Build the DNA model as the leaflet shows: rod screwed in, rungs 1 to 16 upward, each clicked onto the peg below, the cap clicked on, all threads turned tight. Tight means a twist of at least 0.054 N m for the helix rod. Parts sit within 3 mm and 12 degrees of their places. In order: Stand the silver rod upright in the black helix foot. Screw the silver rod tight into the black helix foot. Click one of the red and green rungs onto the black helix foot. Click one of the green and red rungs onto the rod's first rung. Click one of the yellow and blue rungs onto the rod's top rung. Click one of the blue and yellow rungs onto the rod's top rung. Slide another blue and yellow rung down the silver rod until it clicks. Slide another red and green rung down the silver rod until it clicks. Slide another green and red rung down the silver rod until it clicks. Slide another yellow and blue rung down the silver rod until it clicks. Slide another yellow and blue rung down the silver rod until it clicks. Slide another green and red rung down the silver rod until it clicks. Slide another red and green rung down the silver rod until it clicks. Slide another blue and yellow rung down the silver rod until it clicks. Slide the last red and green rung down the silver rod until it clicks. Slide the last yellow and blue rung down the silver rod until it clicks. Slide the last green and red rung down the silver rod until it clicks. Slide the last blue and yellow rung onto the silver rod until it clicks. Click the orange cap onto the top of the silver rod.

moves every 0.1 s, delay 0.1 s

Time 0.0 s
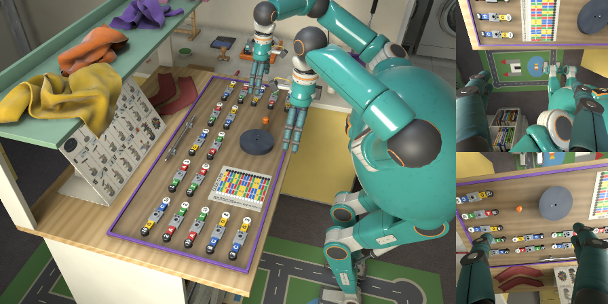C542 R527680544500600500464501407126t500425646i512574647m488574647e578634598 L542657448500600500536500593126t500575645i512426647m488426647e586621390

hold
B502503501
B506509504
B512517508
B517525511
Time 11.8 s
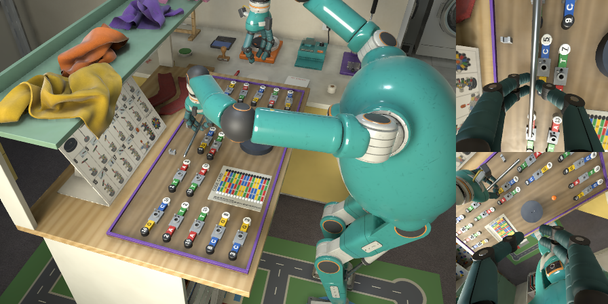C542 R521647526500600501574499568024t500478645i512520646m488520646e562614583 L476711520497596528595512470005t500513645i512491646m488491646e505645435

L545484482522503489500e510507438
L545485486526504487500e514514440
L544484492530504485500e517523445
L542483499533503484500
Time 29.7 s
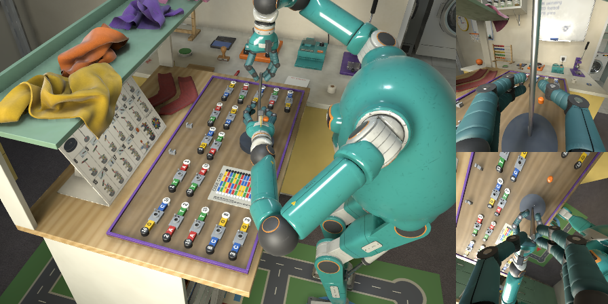C542 R525661520500600500592500540013t500484646i512515646m488514646e558621584 L524693519499499600600500501019t500518645i512483647m488483646e527687387

R501501501500464500500t500505500i500496500m500496500
R500499500500487500500t500505500i500496500m500496500
Rt500500499i500498500m500496500
R500500500500500500500t500499499i500500499m500495500
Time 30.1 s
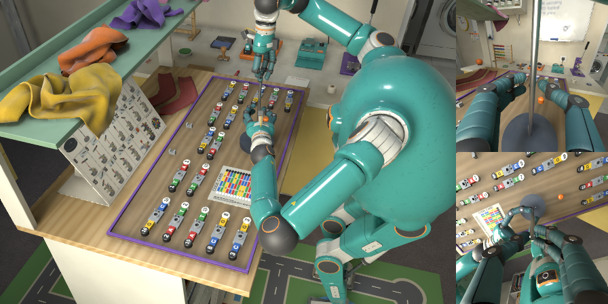C542 R526661520500600500558500581003t500490646i512511647m488509646e557624584 L524694519499499600600500501019t500518645i512483647m488483646e527687387

R500500500500503500500t500503499i500498499m500499500
R499500500500522500500t500508498i500495499m500498499
R498500499500545500500t500507498i500495499e504490499
R498500499500556500500i500495498
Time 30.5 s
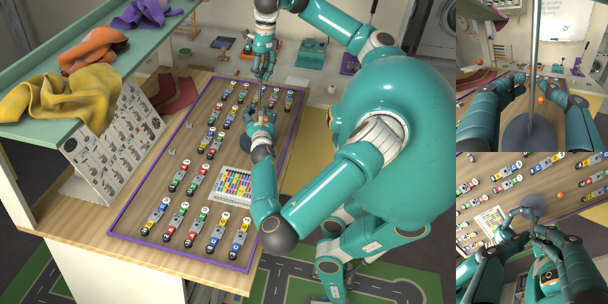C542 R526661520500600500569500572001t500491645i512511647m488506646e557624584 L524694519499499600600500501019t500518645i512483647m488483646e527687387

R498500500500558500500i500494497e506488500
R498500500500558500500t500506497i500493497m500499499
R498500500500559500500t500507497m500498499e507487500
R498500501499558500500t500508497i500492497m500498499
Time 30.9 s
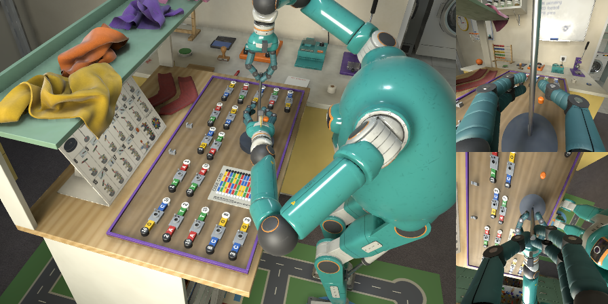C542 R524661520500600500600500494000t500492645i512511647m488505645e560619584 L524694519499499600600500501019t500518645i512483647m488483646e527687387

R498500501499558500500m500498499e507487499
R498500501500559499500
R499500501500558499500e507487498
R500500502500558500500
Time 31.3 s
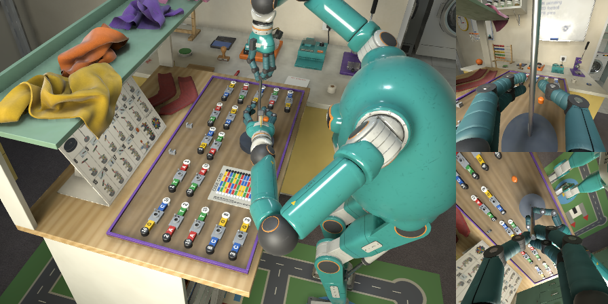C542 R524661521500600500567500426000t500492645i512511647m488504645e562613583 L524694519499499600600500501019t500518645i512483647m488483646e527687387

R500500502500558500500e509486499
R500500501499558500500
R500500501500558500500e510486498
R501500501500558500500
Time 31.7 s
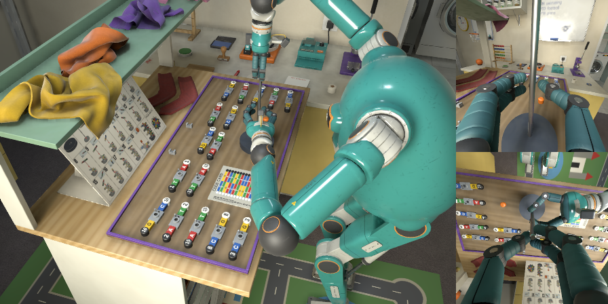C542 R524661522500600500474500403000t500492646i512510647m488503644e566607583 L524693519499499600600500501019t500518645i512483647m488483646e527688387

R501500501500558500500
R501500500500558500500e510485495
R502500500500559500500
R502500499500559501500e511484494
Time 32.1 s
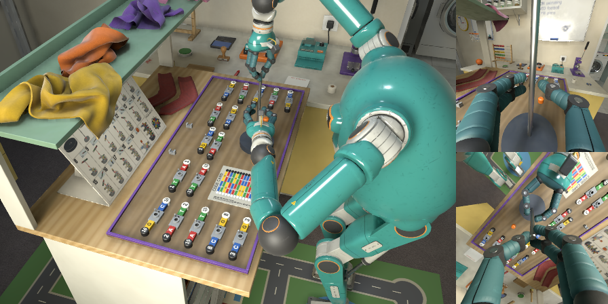C542 R524661523501600500414501448000t500492646i512510646m488503644e570601581 L524694519499500600600500501019t500518645i512483647m488483646e527687387

R501501499500558501500
R501500498500558500500e510485490
R501500498500558500500
R500500498500557500500
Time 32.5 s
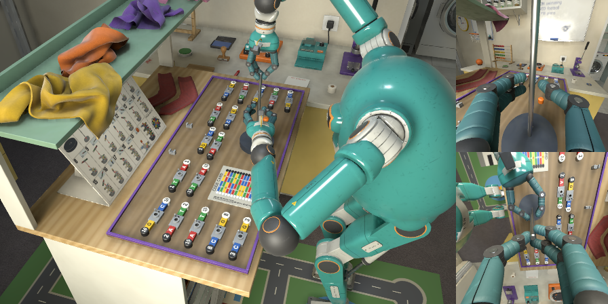C542 R526661522500600500410500544000t500492646i512510647m488503644e575595578 L524694519499499600600500501019t500518645i512483647m488483646e527688387

R500500498500556500500e504493494
R500501498500556500500e501498498
R500501498500555500500i500493498
R499500499500538500500t500503499i500497499
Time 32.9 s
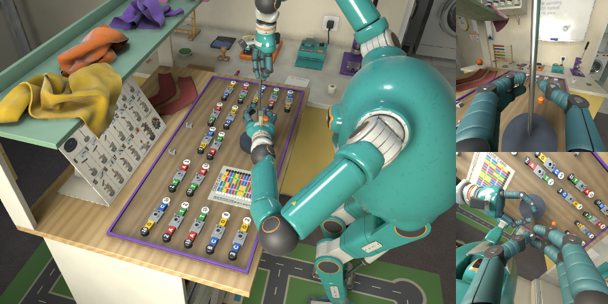C542 R526661521500600500475500597000t500492645i512511647m488503644e577591575 L524693519499499600600500501019t500518645i512483647m488483646e527687387

R499500500500517500500t500499500i500501500m500501500
Rt500498500i500502500m500502500
Rt500497500i500503500m500504500
Rt500496500i500504500m500505501
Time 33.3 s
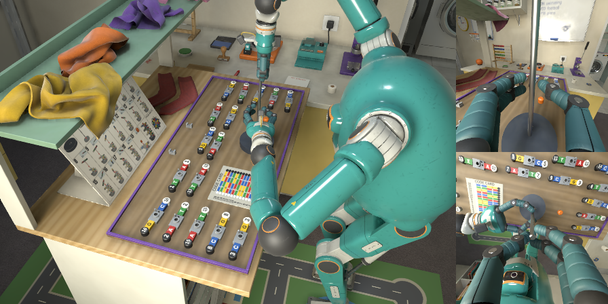C542 R526661521500600500510500599001t500490646i512512647m488504644e578590574 L524694519499499600600500501019t500518645i512483647m488483646e527687387

Rt500494500m500507501
Ri500501499m500507501
Rm500506501
Rt500500499
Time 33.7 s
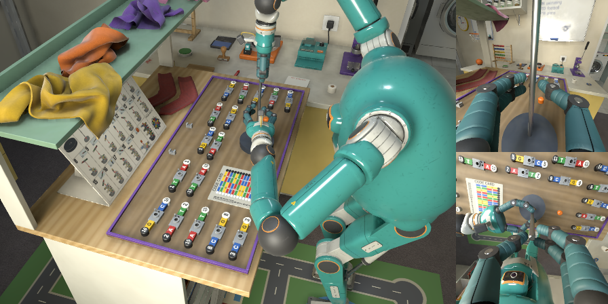C542 R526661521500600500510500599012t500484646i512515647m488511645e578590574 L524694519499499600600500501019t500518645i512483647m488483646e527687387

Rm500502501
Ri500500501
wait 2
R501501500500475500500e486521517
R500500502500450500500e476538528
